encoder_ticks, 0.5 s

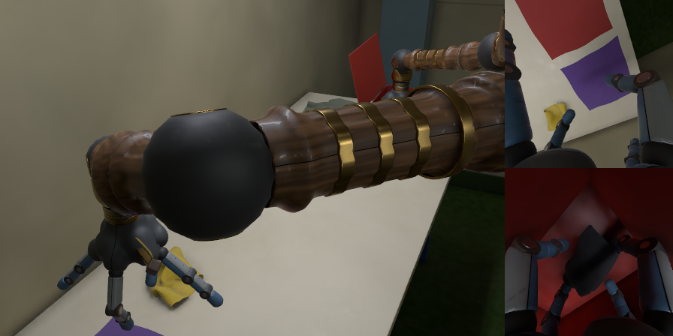R joints 80 67 -90 45 73 -74 -34, 499 -892 45, 0 0 -100, 100 0 0, 105, tips 0 -62 179, 60 0 179, 0 62 179, -59 0 179. L joints 59 97 -111 101 93 -68 -34, 666 392 230, 0 0 -100, -28 96 0, 89, tips 0 54 179, 146 0 157, 0 -54 179, -146 0 158. Torso joints 454. Base. Camera 136 910 870, 42 -77 -47, -89 -46 -4
2964,2809,1028,2556,2879,1209,1663,105,0,-62,179,60,0,179,0,62,179,-59,0,179,2724,3150,780,3197,3102,1279,1663,89,0,54,179,146,0,157,0,-54,179,-146,0,158,454,0,0,2048

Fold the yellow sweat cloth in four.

2980,2825,1036,2592,2877,1182,1678,105,0,-62,179,60,0,179,0,62,179,-59,0,179,2724,3150,780,3197,3102,1279,1663,89,0,55,179,146,0,157,0,-55,179,-146,0,158,454,0,0,2048
